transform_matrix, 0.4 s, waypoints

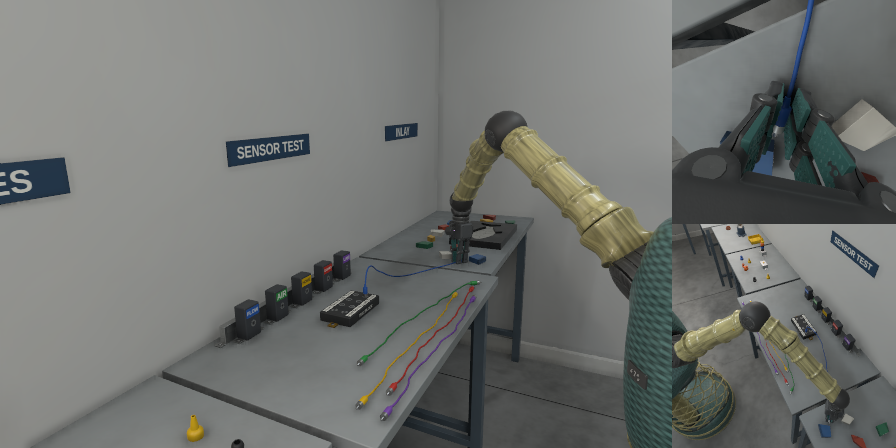R 355 -977 21, 0 -1 -100, 46 -89 1, 13. Base. Camera 666 799 590, 9 -97 -23, -100 -9 -4
matrix: 0.890 0.457 0.001 0.355 0.457 -0.890 -0.010 -0.977 -0.004 0.010 -1.000 0.021; gripper: 0.013
base: 0.000 0.000 0.000

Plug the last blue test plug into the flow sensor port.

matrix: 0.793 0.609 0.009 0.388 0.609 -0.793 -0.010 -0.927 0.001 0.014 -1.000 0.149; gripper: 0.000
